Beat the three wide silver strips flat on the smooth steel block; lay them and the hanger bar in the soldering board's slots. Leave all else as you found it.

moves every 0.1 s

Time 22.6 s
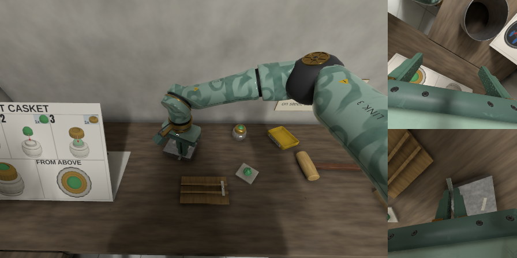C545 R490621343501600499413501549006e555539322 L394584261500600500404500471110e372506196 E485545

R491506544501520501500
R493506530501514501500
R496504515502508500500
R499501505501503500500
hold
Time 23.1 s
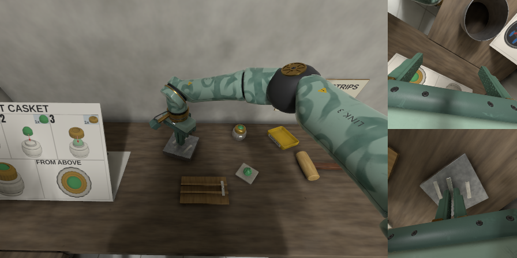C545 R487623354500600500423500564006e547543321 L394584261500600500404500471110e372506196 E485545

hold
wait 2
R500504500
R499508500
R499510500501500499500
R500509501
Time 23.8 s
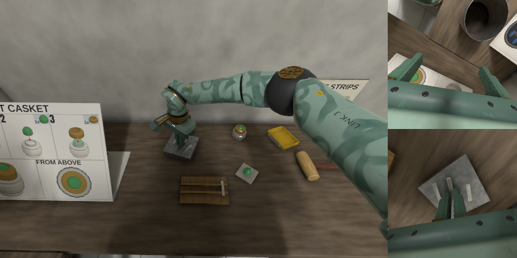C545 R487626354500600500423500564006e546545321 L394584261500600500404500471110e372506196 E485545

R500505500
R500502500500500500516
hold
R500500499
hold
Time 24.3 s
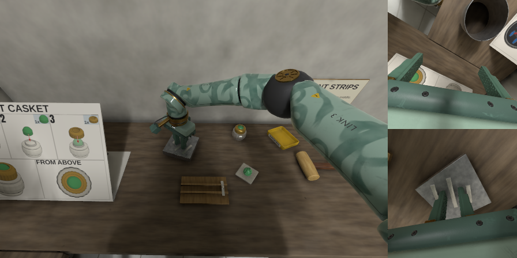C545 R487627355501600500423501564022e546546321 L394584261500600500404500471110e372506196 E485545

hold
hold
R504488499500500500527
R511476498500502500500
R529470495500506500500
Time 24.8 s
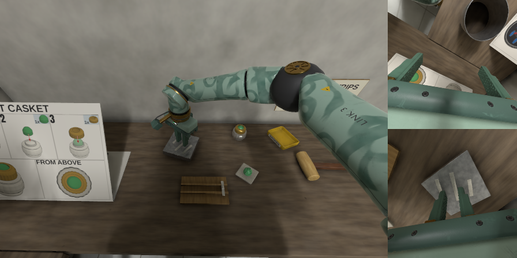C545 R490621354501600501424500565022e549543321 L394584261500600500404500471110e372506196 E485545

R545473491500510500500e553481502
R555474489500512500500
R558474488500512500500
R560476488499512500500
R560479488499513500500
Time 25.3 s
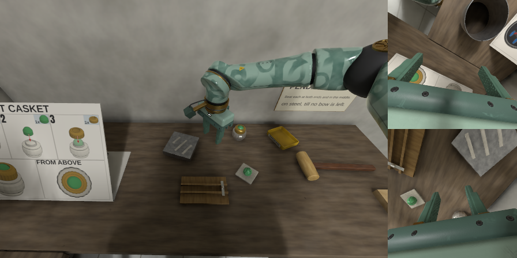C545 R516610349500600501438500578049e579533319 L393584261500600500404500471110e372507196 E485545

R562483488499514500500
R563486488499513500500
R563490488499513499500
R563493488500514499500
R564496488500514499500
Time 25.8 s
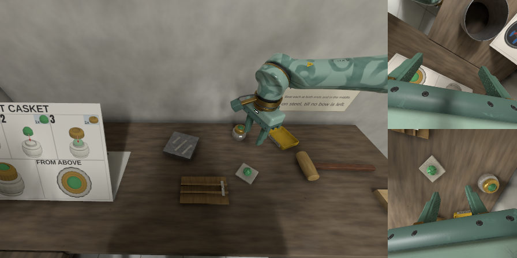C545 R548603343500600501458500591049e607530304 L393584261500600500404500471110e372507196 E485545

R564500487499514500500
R565504487499514500500
R564508488500514499500
R563512488500514499500
R562515488500513499500
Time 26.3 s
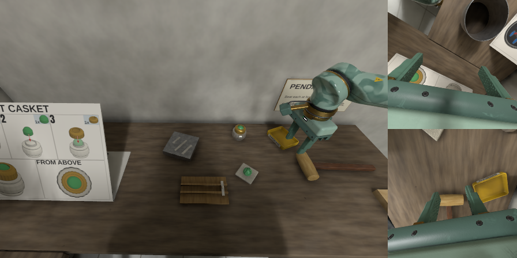C545 R583606336499600500484500599049e626536282 L393584261500600500404500471110e372507196 E485545

R562517488499513500500
R558518489499512500500
R546515491500510499500
R533510494500507499500
R517505497500504499500
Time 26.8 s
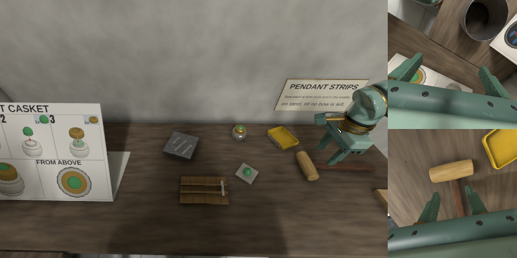C545 R607613331499600500501500600049e633542266 L393584261500600500404500471110e372507196 E485545

R506502499
hold
hold
R510503500
R522506500e501504493
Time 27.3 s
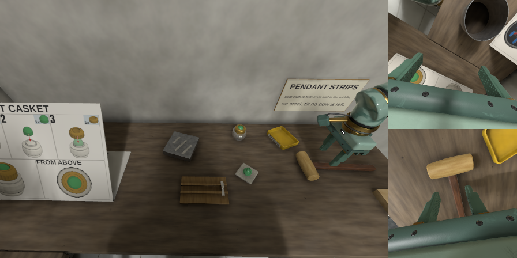C545 R608614331500600500502500600049e633542265 L393584261500600500404500471110e372507196 E485545

R535510500e501506492
R542513500e502505492
R545514501e500504495
R547515500e501501499
R547514501e500497503
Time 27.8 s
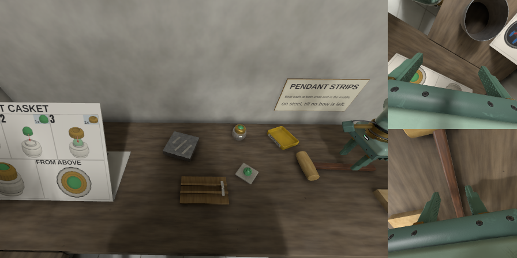C545 R630620331500600500502500600049e634544262 L393584261500600500404500471110e372506196 E485545

R545515500
R535516501
R524518500
R513519500
R506517500
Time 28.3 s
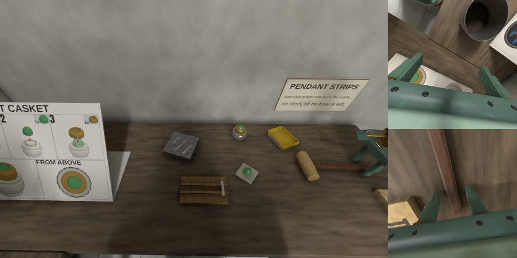C545 R646630331500600500502500600049e633543267 L393584261500600500404500471110e372506196 E485545

R502511500
hold
hold
hold
hold
R500500500500500500460
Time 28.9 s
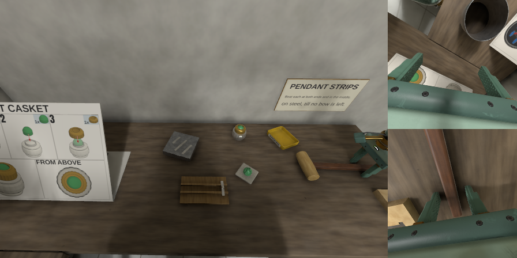C545 R646632331500600500502500600049e632543269 L393584261500600500404500471110e372506196 E485545

R500500500500500500460
R500500499500500500460
R500500499500500500480
hold
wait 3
R500487499
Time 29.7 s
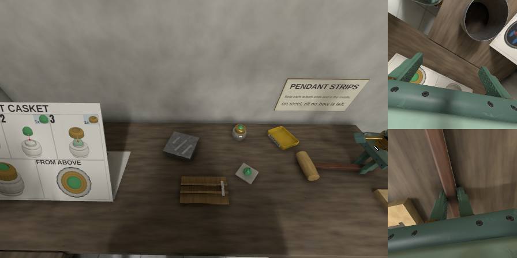C545 R646632331500600500502500600020e632543269 L393584261500600500404500471110e372506196 E485545

R500475495
R499470480
R497473465500502501500
R482477461496507503500
R464480468492513506500
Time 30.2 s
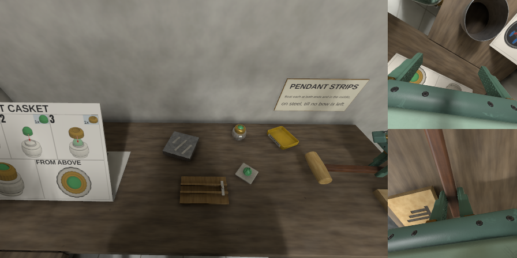C545 R643620320500600499505501600020e635544251 L393584261500600500404500471110e372506196 E485545

R447483484488518509500
R438485499487521510500
R434487507486522511500
R432487509487522512500
R431487509488522513500
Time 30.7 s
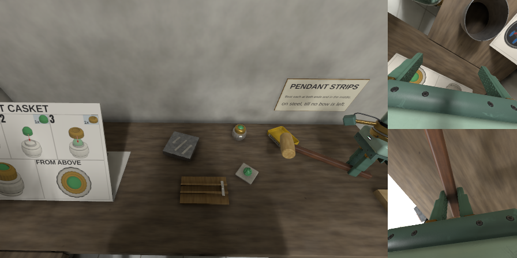C545 R613613318481596481539525589020e635542258 L393584261500600500404500471110e372506195 E485545

R430488510489523514500
R431490511491522516500
R430491512493523517500
R430492512494523517500
R430492513495523517500
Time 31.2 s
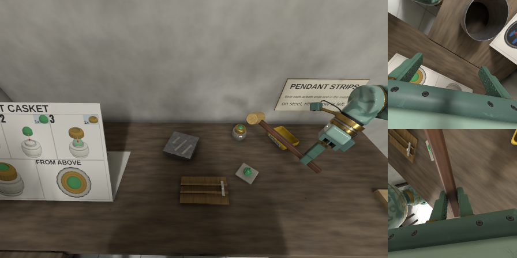C545 R578608324450585481561550562020e632541270 L393584261500600500404500471110e372506196 E485545

R430493514497523518500
R432495515499523518500
R432496516501523518500
R433497516502523518500e491501520
R433498516504523518500
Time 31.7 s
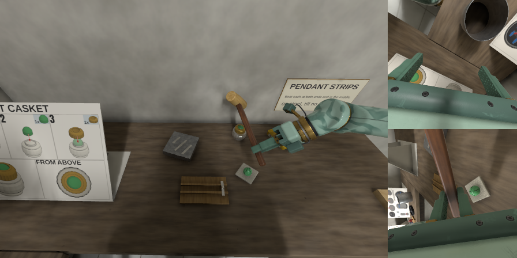C545 R543607332424565505563570534020e628542278 L393584261500600500404500471110e372506196 E485545

R434499518505524517500
R436501516506523517500
R436502517508523516500e465510546
R437504517509523514500e454518550
R439506517510523512500
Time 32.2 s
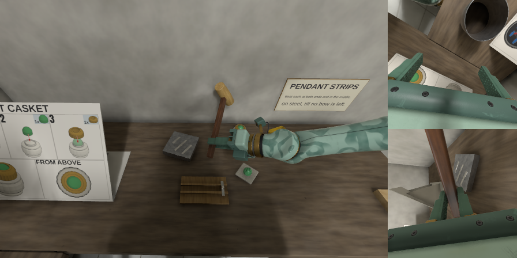C545 R513607341419542541553582520020e613547298 L393584261500600500404500471110e372506196 E485545

R440507516511523511500
R444507515511522511500
R455506512510518509500
R469504508507513506500
R484502504
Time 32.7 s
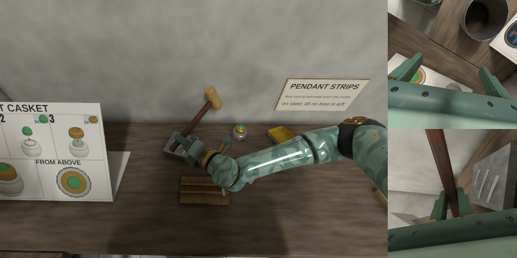C545 R485610348435517574543589517020e587569310 L394584261500600500404500471110e372506195 E485545

R494501501502502500500
hold
R500500499
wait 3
R501499499
hold
R500499499
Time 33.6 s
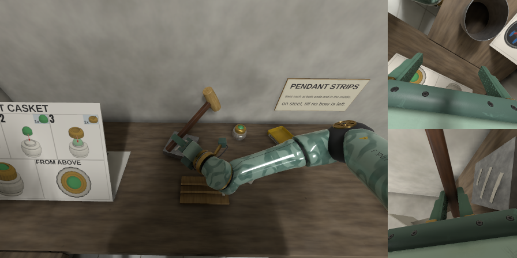C545 R484611348437516576543589517020e584570310 L394584261500600500404500471110e372506195 E485545

hold
hold
R484492489502497506500e490505501
R468485479503494512500e481512500
R461482473503492516500e476517499
R461482473503492516500e475517498
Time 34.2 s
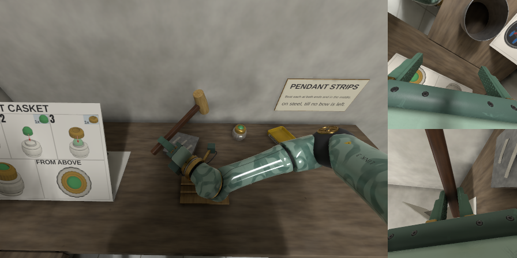C545 R471605340429502570525594522020e578574310 L394584261500600500404500471110e372506196 E485545

R462483473503492516500e473517497
R462481473503492516500e471516495
R462481473504492516500e469516494
R464491475499492514500e469516492
R474535484478495506500e478519488
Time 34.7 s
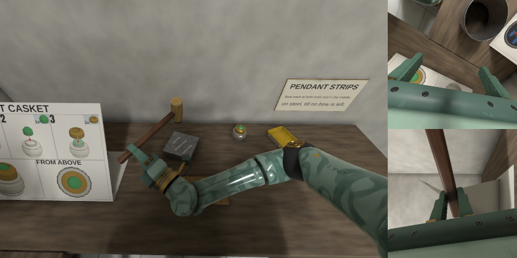C545 R451600327422482560495597523020e563584308 L394584261500600500404500471110e372507196 E485545

R486568492463498497500e488518488
R499518498492500498500e498505497
R505455500525501502500e503490508
R502484501506500501500e502496503
R497546498476499496500e498508494
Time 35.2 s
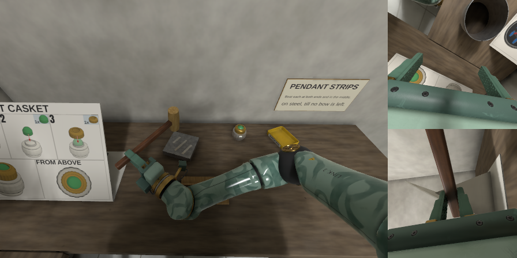C545 R450604327422489561496599513020e560586306 L393584261500600500404500471110e372506196 E485545

R500515499493500499500e499504497
R505453501525501503500e503491507
R502484501506500501500e502497502
R497545498476500496500e497508493
R499516499493500499500e498504497
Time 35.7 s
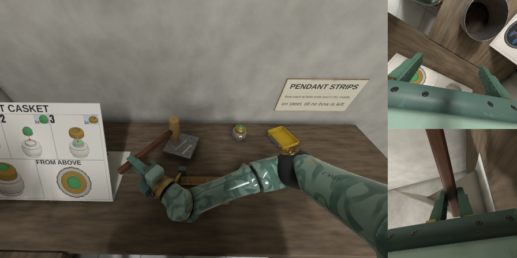C545 R449614327422501562498600497021e560588305 L393584261500600500404500471110e372506196 E485545

R504455500525501504500e502491507
R502485500507500502500e502497502
R499545496476499496500e499509493
R508515486493500499500e508508494
R520453477525501503500e516497502
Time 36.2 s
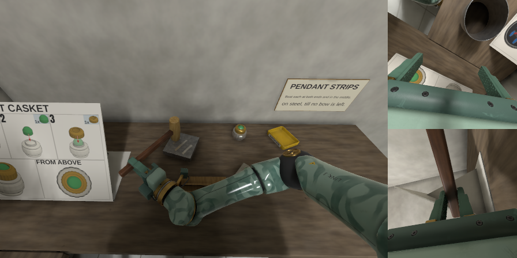C545 R453608323422493562497600508020e562588304 L394584261500600500404500471110e372506195 E485545

R515485482507501501500e512502497
R502544491477499496500e501510491
R499514498494500500500e499504497
R504453501525501504500e502490508
R502484501506500501500e502497502
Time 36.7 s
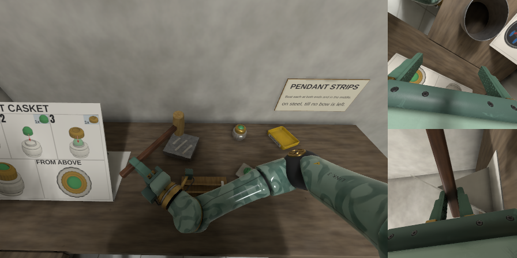C545 R455602320422485561495598518020e565588304 L394584261500600500404500471110e372506195 E485545

R497544498476499496500e498509493
R499515498493500499500e499505497
R504453500526501503500e502490508
R502485501507500501500e501496502
R497544499477499496500e497508493
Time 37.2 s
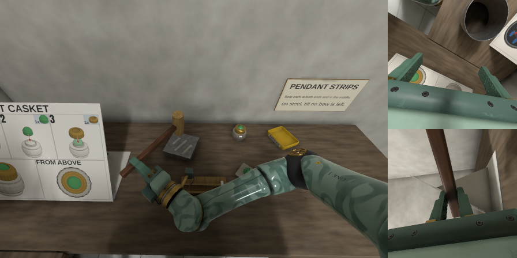C545 R455608320422493562497600506020e565588305 L393584261500600500404500471110e372506196 E485545

R499515499493500499500e499505497
R505447500528501504500e502489509
R506440500530501506500e503486510
R503472499
R500495499503500501500
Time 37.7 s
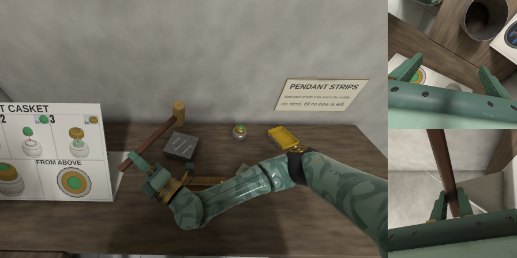C545 R456596320423477559493596527020e565586306 L393584261500600500404500471110e372506196 E485545

hold
R499507500498500499500
R496545500477499495500e498511492
R494572498463499493500e497515489
R499519498491500498500e499504497
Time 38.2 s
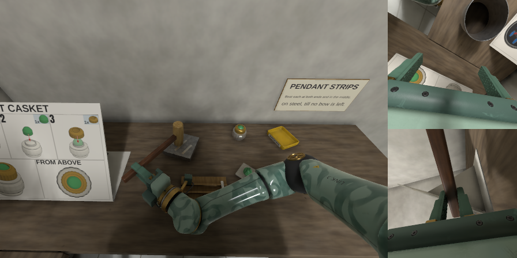C545 R454612320422498562496600499020e565590303 L394584261500600500404500471110e372506196 E485545

R505453500525501503500e502489508
R502484501506500501500e502496503
R498545497477499496500e499509493
R510516489493500499500e509507494
R524454482525501503500e519494502
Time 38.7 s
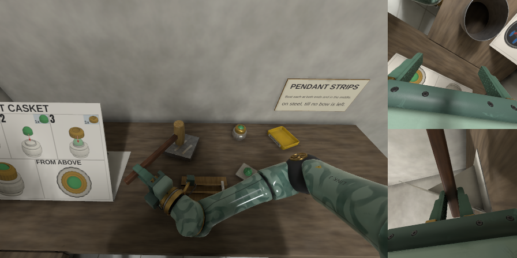C545 R458608318422493562497600507020e566589303 L394584261500600500404500471110e372506195 E485545

R519484485507501501500e515500497
R503544492477500497500e503510491
R499514498493500500500e500504497
R504453501525501503500e502490509
R502484500507500501500e502496503
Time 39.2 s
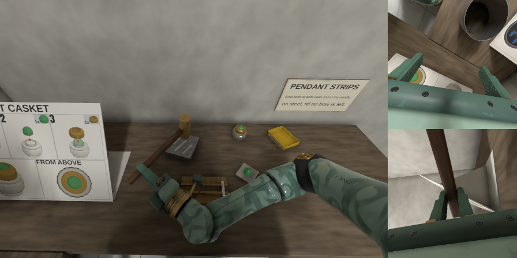C545 R461602315423485562495598518020e570589303 L394584261500600500404500471110e372506195 E485545

R497545498477499496500e498509493
R499514499493500499500e500504497
R504454501525501504500e502490508
R502484501507500502500e501496502
R497545498476499496500e498508493
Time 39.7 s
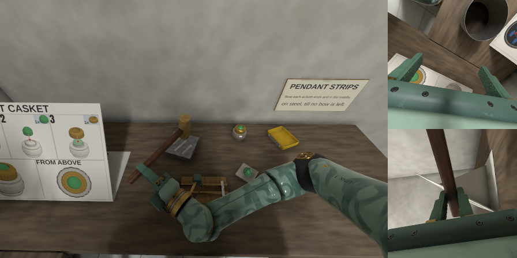C545 R461604315422488562496599513020e570589303 L393584261500600500404500471110e372506196 E485545

R499515498493500499500e500504497
R504452500526501503500e502490508
R502484501507500501500e502497502
R497544499476499496500e498509493
R499515498493500499500e499505497
